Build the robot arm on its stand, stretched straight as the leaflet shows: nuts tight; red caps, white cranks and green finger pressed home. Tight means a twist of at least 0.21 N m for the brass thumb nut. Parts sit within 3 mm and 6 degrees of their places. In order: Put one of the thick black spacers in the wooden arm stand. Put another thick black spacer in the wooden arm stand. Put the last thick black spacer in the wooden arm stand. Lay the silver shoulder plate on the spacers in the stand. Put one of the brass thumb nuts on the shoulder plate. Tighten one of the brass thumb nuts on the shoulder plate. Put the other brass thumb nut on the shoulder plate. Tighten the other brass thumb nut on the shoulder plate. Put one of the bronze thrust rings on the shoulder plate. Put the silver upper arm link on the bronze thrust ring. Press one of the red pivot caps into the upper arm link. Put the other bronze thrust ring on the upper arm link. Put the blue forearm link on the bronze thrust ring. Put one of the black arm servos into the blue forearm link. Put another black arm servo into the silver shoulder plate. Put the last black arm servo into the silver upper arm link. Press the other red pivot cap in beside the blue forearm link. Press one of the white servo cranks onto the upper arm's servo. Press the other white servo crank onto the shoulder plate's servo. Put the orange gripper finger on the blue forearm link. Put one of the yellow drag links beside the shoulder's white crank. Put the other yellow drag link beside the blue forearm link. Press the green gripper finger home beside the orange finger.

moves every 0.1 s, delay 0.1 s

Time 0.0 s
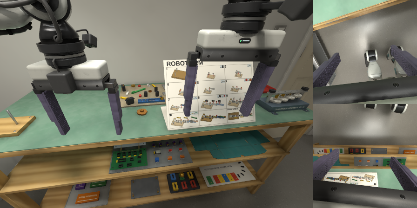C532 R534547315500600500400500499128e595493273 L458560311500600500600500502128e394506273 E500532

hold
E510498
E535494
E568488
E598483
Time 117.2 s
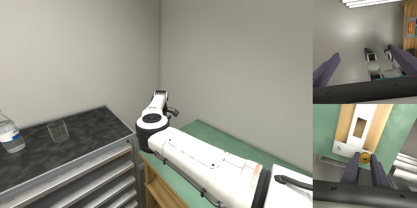C525 R503626394500600500436500423027e497553319 L414563264500600500576500565128e390509194 E460525

R501500500500508500500
R501500500500515500500
R500500500500511500500
hold
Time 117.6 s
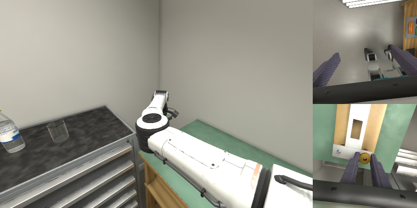C525 R503626394500600500427500432027e497553319 L414563265500600500576500565128e390509195 E460525

hold
R500500500500508500500
R500500500500515500500
R500500500500511500500
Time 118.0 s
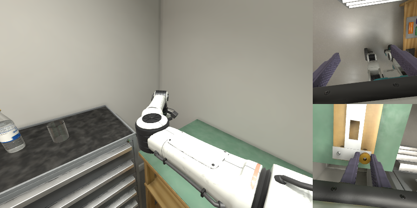C525 R503626394500600500421500439026e497553319 L414563264500600500576500565128e390509194 E460525

hold
hold
R500500500500501500510
R500500500500501500508
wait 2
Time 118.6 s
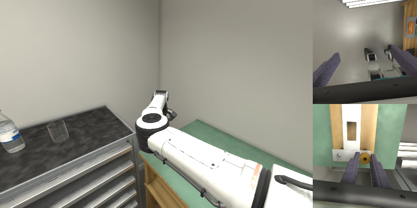C525 R503626394500600500417500444026e496553319 L414563264500600500576500565128e390509194 E460525

hold
hold
R500500500500498500500
R500500500500485500500
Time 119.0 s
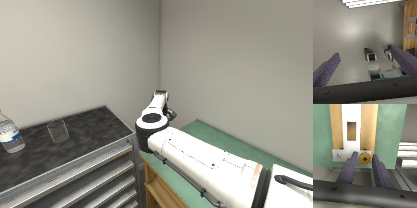C525 R503626394500600500417500444035e496553319 L414563264500600500576500565128e390509194 E460525

R500500500500472500500
R500500500500466500500
R500500500500467500500
R500500500500480500500
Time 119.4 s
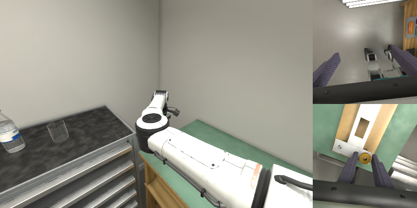C525 R503626394500600500447500415034e497553319 L414563264500600500576500565128e390509194 E460525

R500500500500493500500
hold
R500500500500500500466
hold
hold
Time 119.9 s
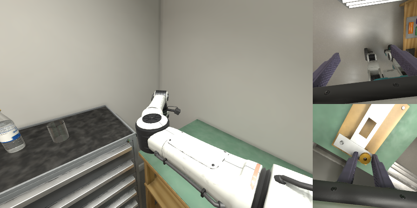C525 R503626394500600500458500409034e497553319 L414563264500600500576500565128e390509194 E460525

hold
hold
hold
R500500501501503500500
R500500501501515500500
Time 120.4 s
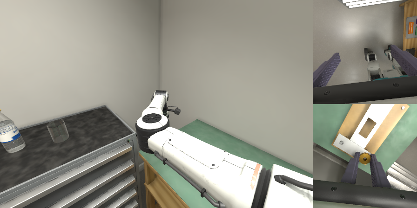C525 R503626394500600500457500410026e497553319 L414563265500600500576500565128e390509194 E460525

R500500501500526500500
R501500500500520500500
R501500500500508500500
hold
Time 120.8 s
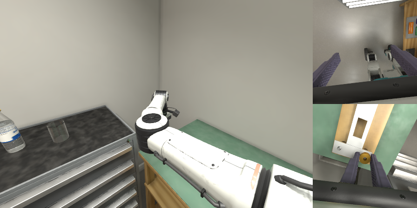C525 R503626394500600500436500423027e496553319 L414563264500600500576500565128e390509194 E460525

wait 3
R500500500500501500510
R500500500500501500507
hold
hold
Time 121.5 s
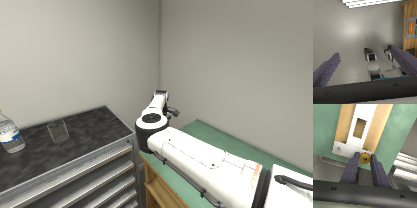C525 R503626394500600500436500423037e496553319 L414563264500600500576500565128e390509194 E460525

R500500500500493500500
R500500500500478500500
R500500500500469500500
R500500500500466500500
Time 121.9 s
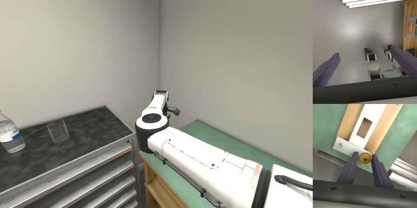C525 R503626394500600500453500412034e496553319 L414563264500600500576500565128e390509194 E460525

R500500500500473500500
hold
R500500500500497500500
hold
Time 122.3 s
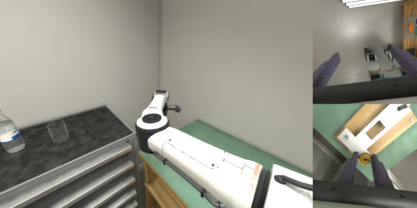C525 R503626394500600500482500402034e497553319 L414563264500600500576500565128e390509194 E460525

R500500500500501500466
hold
R499500500500500500500
hold
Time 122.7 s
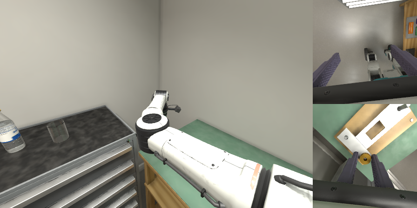C525 R503626394500600500482500402034e497553319 L414563264500600500576500565128e390509194 E460525

R500500501
hold
R500500501500508500500
R500500501500522500500
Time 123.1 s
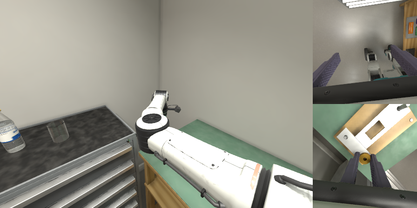C525 R503626394500600500481500402027e497553319 L414563265500600500576500565128e390509195 E460525

R500500501501532500500
R500500501501535500500
R500500500500527500500
R501500500499514500500
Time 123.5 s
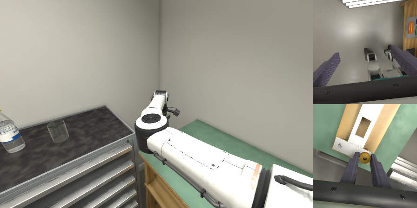C525 R503626394500600501441500419027e496553319 L414563265500600500576500565128e390509194 E460525

hold
hold
R500500500500501500510
R500500500500501500507
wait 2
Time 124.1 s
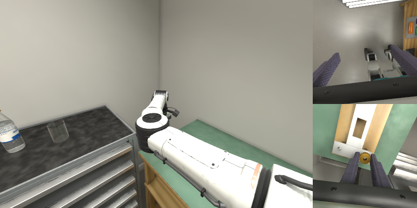C525 R503626394500600500436500424027e497553319 L414563264500600500576500565128e390509194 E460525

hold
hold
R500500500500497500500
R500500500500480500500
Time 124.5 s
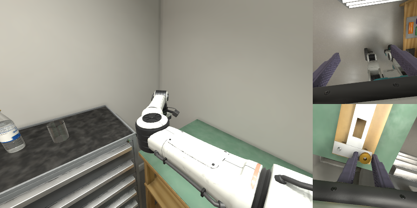C525 R503626394500600500436500424034e497553319 L414563264500600500576500565128e390509194 E460525

R500500500500463500500
R500500500500455500500
R500500500500454500500
R500500500500454500500
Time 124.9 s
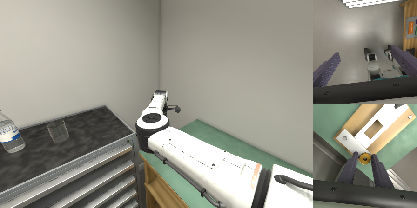C525 R503625394500600500485500401034e497553319 L414563264500600500576500565128e390509194 E460525

R500500500500457500500
R500500500500473500500
hold
hold
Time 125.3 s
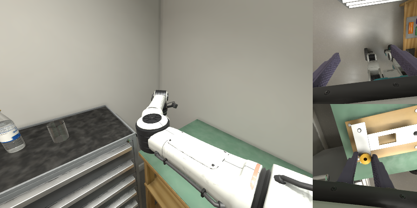C525 R503625394500600500534500406034e497553319 L414563264500600500576500565128e390509194 E460525

R500501500501500500466
hold
hold
hold
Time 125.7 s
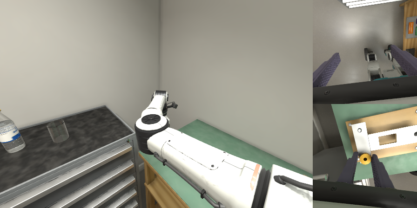C525 R503626394500600501535500406034e496554319 L414563264500600500576500565128e390509194 E460525

hold
hold
R500500501500504500500
R500500501500520500500
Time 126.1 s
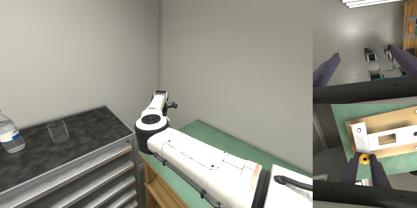C525 R503626394500600500534500406027e496554319 L414563265500600500576500565128e390509195 E460525

R500500501500537500500
R499500501500545501500
R499499501500546501500
R500499501500548500500
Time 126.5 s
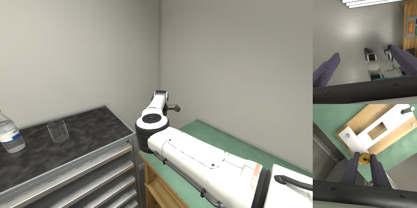C525 R503626394500600500482500402028e496553319 L414563265500600500576500565128e390509195 E460525

R500500501500544499500
R500500501501527500500
R501500500500511500500
hold
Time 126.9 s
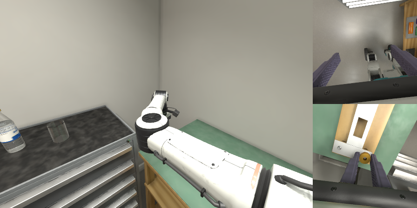C525 R503626394500600501437500423027e496553319 L414563265500600500576500565128e390509195 E460525

hold
R501500500500501500510
R501500500500500500507
hold
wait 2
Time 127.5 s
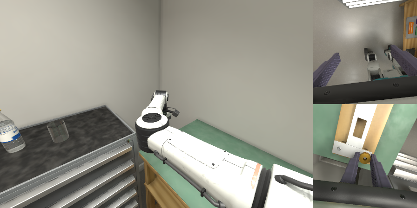C525 R503626394500600500436500423035e497553319 L414563264500600500576500565128e390509194 E460525

hold
R499500500500497500500
R499500500500479500500
R499500500500459500500
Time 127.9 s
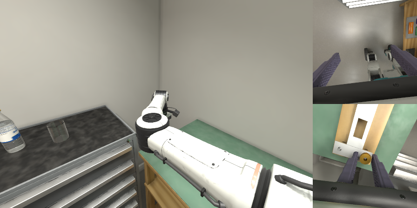C525 R503626394500600500437500422034e497553319 L414563264500600500576500565128e390509194 E460525

R500500499500450500500e500505499
R500500500500448500500
R500500500500448500500
R500500500500448500500
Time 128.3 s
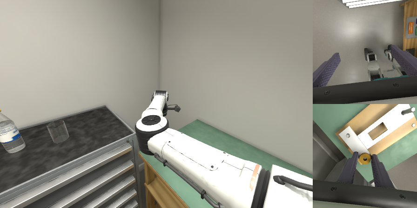C525 R503626394500600500502500400034e497554319 L414564265500600500576500565128e390509194 E460525

R500500500500448500500
R499500500500452500500
R500500500500470500500
hold
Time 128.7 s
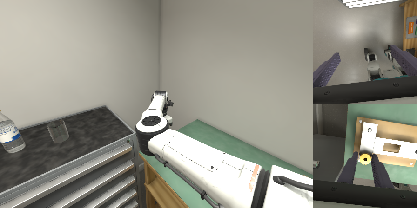C525 R503626394500600500571500429034e497555319 L414564264500600500576500565128e390509194 E460525

hold
R500500500500500500466
hold
hold
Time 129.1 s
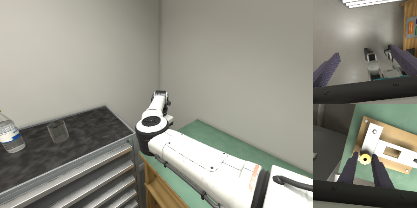C525 R503626394500600500577500436034e497555319 L414564264500600500576500565128e390509194 E460525

hold
R499500501500504500500
R499500501500522500500
R499500500501542501500
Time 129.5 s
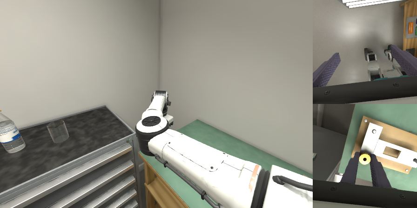C525 R503626394500600500576499435027e497555319 L414564265500600500576500565128e390509195 E460525

R499500500501551501500
R499500500500552500500
R500500501500553500500
R500500501500553500500
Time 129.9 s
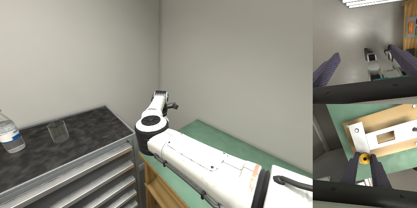C525 R503626394500600500517500401028e496554319 L414564265500600500576500565128e390509195 E460525

R500500501500553500500
R501500500500549500500
R501500500500530500500
R500500500500512500500
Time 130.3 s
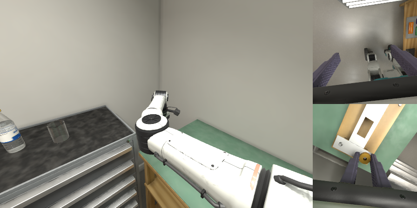C525 R503626394500600500444500417027e496554319 L414564264500600500576500565128e390509194 E460525

hold
hold
R500500500500501500510
R500500500500501500507
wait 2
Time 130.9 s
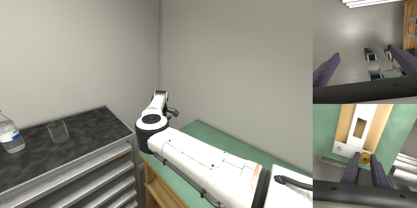C525 R503626394500600500436500423027e496554319 L414564264500600500576500565128e390509194 E460525

hold
R500500500500500500500
R500500500500496500500
R500500500500478500500
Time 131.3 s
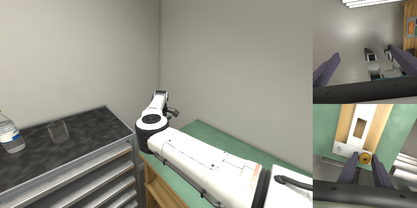C525 R503626394500600500437500423034e496554319 L414564264500600500576500565128e390509194 E460525

R500500500500459500500
R500500500500450500500
R500500500500449500500
R500500500500449500500
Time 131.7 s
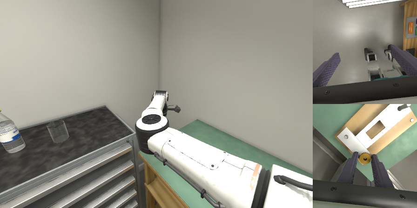C525 R503626394500600500492500400034e497554319 L414564264500600500576500565128e390509194 E460525

R500500500500448500500
R500500500500448500500
R500500500500452500500
R500500500500470500500
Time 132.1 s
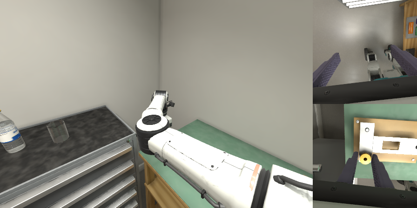C525 R503626394500600500564500424034e497554319 L414564264500600500576500565128e390509194 E460525

hold
hold
R500500500500500500466
hold
hold
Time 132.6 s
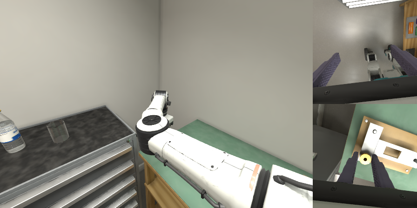C525 R503626394500600500577500436034e497554319 L414564264500600500576500565128e390509194 E460525

hold
hold
hold
R499500500501504500500
R499500500501522500500
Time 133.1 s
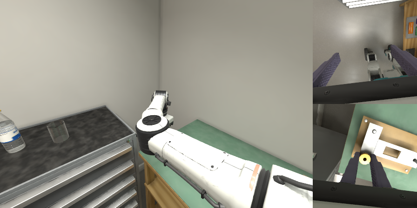C525 R503626394500600500577500436027e497554319 L414564265500600500576500565128e390509194 E460525

R499500500500542500500
R499500501500551501500
R500500501500552500500
R500500501500553500500
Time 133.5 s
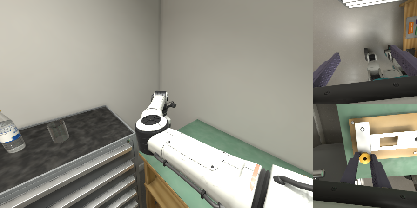C525 R503626394500600500536500407028e496554319 L414564265500600500576500565128e390509195 E460525

R500500501500553500500
R501500501500553500500
R501500500500549500500
R500500500500530500500
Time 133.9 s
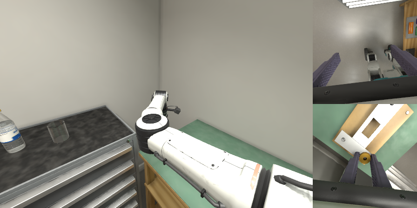C525 R503626394500600500459500409027e497553319 L414564265500600500576500565128e390509194 E460525

R500500500500512500500
hold
hold
R500500500500501500510
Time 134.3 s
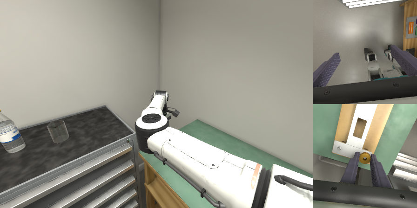C525 R503626394500600500436500423027e496553319 L414564264500600500576500565128e390509194 E460525

R500500500500501500507
hold
hold
R500500500500496500500
R500500500500478500500
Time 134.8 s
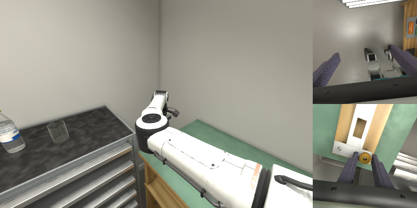C525 R503626394500600500436500423034e496553319 L414564264500600500576500565128e390509194 E460525

R500500500500459500500
R500500500500450500500
R500500500500449500500
R500500500500449500500
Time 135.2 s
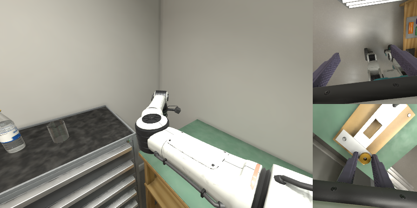C525 R503626394500600500482500402034e497553319 L414564264500600500576500565128e390509194 E460525

R500500500500448500500
R500501500500448500500e501506500
R500501500500452500500
R500500500500470500500
